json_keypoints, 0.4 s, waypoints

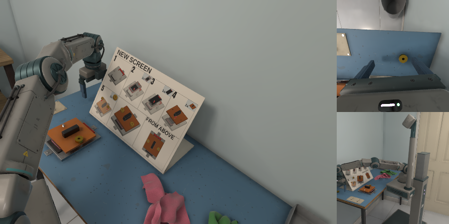R 466 591 41, 0 0 -100, 93 37 0, 106. Camera 172 -240 673, 52 56 -64, 81 -57 15
{"arm": {"points": [466.3, 590.4, 161.2, 407.1, 567.8, 41.2, 524.9, 614.1, 41.1]}}

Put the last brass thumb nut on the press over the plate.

{"arm": {"points": [468.0, 591.4, 138.1, 409.1, 569.0, 18.0, 526.8, 615.2, 18.2]}}
